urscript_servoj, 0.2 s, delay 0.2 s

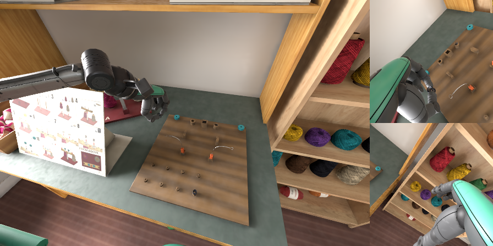R joints 50 92 6 118 98 -101 29, 352 -371 435, 0 0 -100, 100 0 0, 96, tips 15 -12 123, 21 106 124, 4 106 125, -13 107 122, -28 104 102. L joints 98 74 -89 128 73 -58 40, 452 178 194, -1 -8 -100, -93 36 -2, 1, tips 17 -34 106, 18 -57 108, 6 -43 67, -10 -41 60, -21 -40 54. Torso joints 270. Base. Head 12 39. Camera 126 18 507, 70 17 -70, 21 -98 -2
servoj([0.8693, 1.6050, 0.1049, 2.0508, 1.7127, -1.7593, 0.4977]) # right
rq_move(0) # right
set_thumb([0.015, -0.012, 0.123]) # right
set_index([0.021, 0.106, 0.124]) # right
set_middle([0.004, 0.106, 0.125]) # right
set_ring([-0.013, 0.107, 0.122]) # right
set_little([-0.028, 0.104, 0.102]) # right
servoj([1.7033, 1.2938, -1.5571, 2.2393, 1.2696, -1.0155, 0.6968]) # left
rq_move(251) # left
set_thumb([0.017, -0.034, 0.106]) # left
set_index([0.018, -0.057, 0.108]) # left
set_middle([0.006, -0.043, 0.067]) # left
set_ring([-0.010, -0.041, 0.060]) # left
set_little([-0.021, -0.040, 0.054]) # left
set_torso([0.270])
set_base([0.000, 0.000, 0.0000])
set_head([0.2141, 0.6754])

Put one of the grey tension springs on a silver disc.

servoj([0.8529, 1.5923, 0.1268, 2.0520, 1.7041, -1.7694, 0.4994]) # right
servoj([1.7406, 1.3462, -1.4970, 2.0779, 1.2721, -1.1182, 0.7513]) # left
rq_move(254) # left
set_thumb([0.018, -0.037, 0.105]) # left
set_index([0.018, -0.054, 0.107]) # left
set_head([0.2167, 0.6750])
